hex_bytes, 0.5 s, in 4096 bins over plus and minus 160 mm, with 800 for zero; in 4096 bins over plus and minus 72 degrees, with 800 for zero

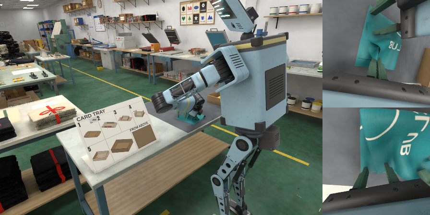R 123 655 1334, -8 96 -26, 93 -2 -36, 45. L 211 633 1270, 2 84 54, 61 -43 66, 2. Base. Camera 1474, -2 40 92, 100 5 0

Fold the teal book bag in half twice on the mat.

7FD86B80C7FC801803C4D800800800800800800FFF800800800
